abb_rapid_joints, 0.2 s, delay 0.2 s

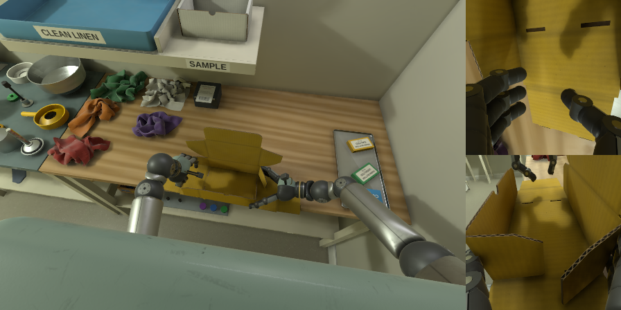R joints 21 28 -47 61 -53 29 87, 450 -32 47, 7 95 -31, 100 -7 1, 126, tips 0 -79 144, 23 83 143, 0 81 143, -23 80 144. L joints -14 -5 10 109 -17 -71 -6, 470 240 61, 41 -6 -91, -89 20 -41, 39, tips 0 30 144, 23 -27 147, 0 -27 147, -23 -27 147. Torso joints 903. Base. Head 8 59. Camera 120 9 814, 51 8 -86, 15 -99 0
T_ROB_R: MoveAbsJ [20.9,28.0,-47.0,60.9,-53.5,29.0,86.8], vmax, fine, tool0;
T_ROB_R: g_MoveTo 126.1;
T_ROB_R: Set_thumb [0.0,-78.7,143.8];
T_ROB_R: Set_index [23.0,82.6,143.0];
T_ROB_R: Set_middle [0.0,80.8,143.1];
T_ROB_R: Set_ring [-23.0,80.5,144.0];
T_ROB_L: MoveAbsJ [-13.8,-4.7,9.5,109.2,-16.9,-70.9,-5.8], vmax, fine, tool0;
T_ROB_L: g_MoveTo 39.3;
T_ROB_L: Set_thumb [0.0,29.5,144.5];
T_ROB_L: Set_index [23.0,-27.4,146.5];
T_ROB_L: Set_middle [0.0,-27.5,146.6];
T_ROB_L: Set_ring [-23.0,-27.5,146.6];
Set_torso [902.6];
Set_base [0.0,0.0,0.0];
Set_head [8.4,58.9];

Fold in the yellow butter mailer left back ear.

T_ROB_R: MoveAbsJ [20.8,27.8,-47.1,60.6,-53.2,28.9,86.6], vmax, fine, tool0;
T_ROB_R: Set_thumb [0.0,-60.5,151.1];
T_ROB_R: Set_index [23.0,71.3,148.3];
T_ROB_R: Set_middle [0.0,69.4,147.8];
T_ROB_R: Set_ring [-23.0,69.3,148.6];
T_ROB_L: MoveAbsJ [-11.4,-6.8,11.3,103.5,-4.3,-62.0,2.4], vmax, fine, tool0;
T_ROB_L: g_MoveTo 39.7;
T_ROB_L: Set_thumb [0.0,29.8,144.9];
T_ROB_L: Set_index [23.0,-27.7,146.4];
T_ROB_L: Set_middle [0.0,-27.8,146.6];
T_ROB_L: Set_ring [-23.0,-27.8,146.6];
